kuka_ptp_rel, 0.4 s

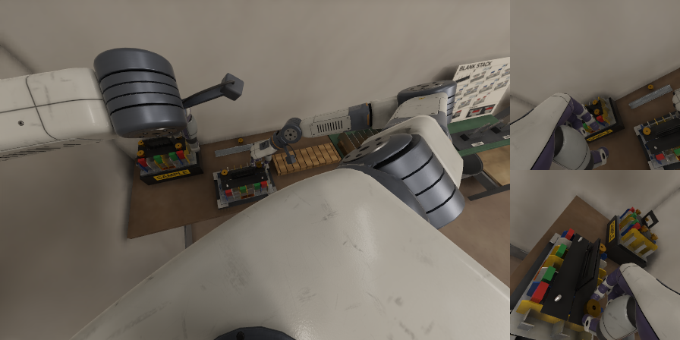R joints 23 77 -63 113 85 -25 -34, 387 -282 104, 2 4 -100, 56 83 4, 10, tips 15 29 124, 15 64 125, 7 45 63, -10 43 56, -22 42 51. L joints 100 9 -84 122 66 -97 97, 392 -81 418, 0 0 -100, -97 24 0, 15, tips 15 -26 124, 15 -68 126, 7 -44 74, -10 -40 66, -22 -39 59. Torso joints 890. Base. Head -38 61. Camera 102 -40 734, 38 -30 -87, -61 -79 0

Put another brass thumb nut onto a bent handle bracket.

R: PTP_REL {A1 -0.01, A2 0.05, A3 0.00, A4 0.06, A5 -0.04, A6 0.02, A7 0.05}
R: GRIP(16.0)
R: SET_thumb({thumb_x -1.0, thumb_y -15.3, thumb_z 3.3})
R: SET_index({index_x -1.7, index_y 15.1, index_z 3.3})
